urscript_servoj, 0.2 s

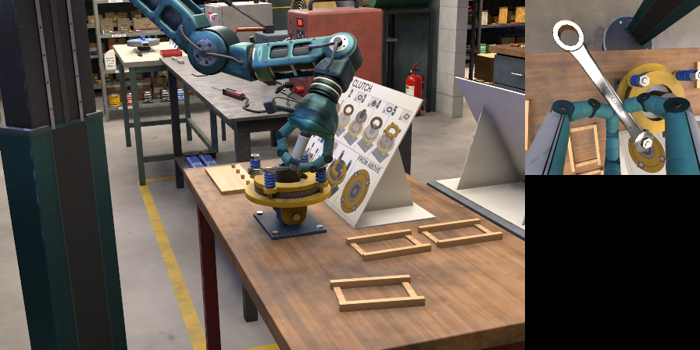R joints -12 40 56 -42 -110 -108, 516 22 154, -34 -5 -94, -21 98 2, 9, tips 0 -8 135, 21 12 137, -6 3 136. Torso joints 824. Base. Camera 1095 -1079 529, -49 82 -29, 86 50 -4
servoj([-0.2035, 0.6961, 0.9821, -0.7326, -1.9124, -1.8792])
rq_move(239)
set_thumb([0.000, -0.008, 0.135])
set_index([0.021, 0.012, 0.137])
set_middle([-0.006, 0.003, 0.136])
set_torso([0.824])
set_base([0.000, 0.000, 0.0000])

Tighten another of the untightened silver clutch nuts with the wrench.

servoj([-0.1999, 0.6977, 0.9824, -0.7341, -1.9118, -1.8833])
rq_move(255)
set_thumb([0.000, -0.005, 0.134])
set_index([0.016, 0.009, 0.134])
set_middle([0.000, 0.001, 0.132])
